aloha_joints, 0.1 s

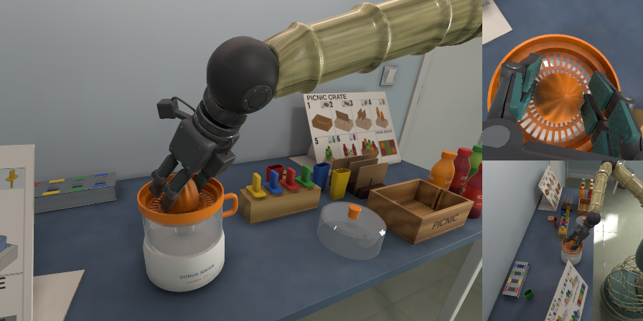R joints 118 31 69 121 76 56 67, 687 56 168, 49 28 -83, 50 -87 0, 57. Torso joints 549. Base. Camera 291 127 382, 83 -40 -38, -42 -91 3
[2.065, 0.549, 1.206, 2.119, 1.321, 0.981, 1.172, 0.51, 0.549, 0.000, 0.000, 0.000]

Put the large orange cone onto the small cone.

[2.065, 0.549, 1.206, 2.119, 1.320, 0.981, 1.172, 0.64, 0.549, 0.000, 0.000, 0.000]
